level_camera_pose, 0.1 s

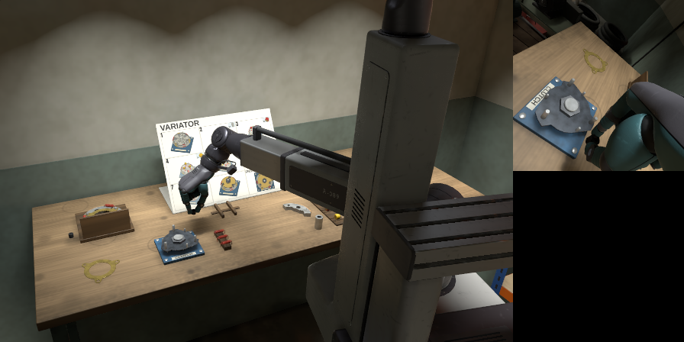R -172 729 1154, 1 100 0, -92 1 -39, 0, tips 15 39 122, 16 61 122, 7 32 70, -8 28 64, -17 30 57. Base. Camera 1674, 1 46 89, 100 -2 0
R457682538501600500408501461000t500500500i500500500m500500500r500500500l500500500 B500500500

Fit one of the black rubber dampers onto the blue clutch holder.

R450686535500600500408500461001t502514495i501487497r500500499l501500501
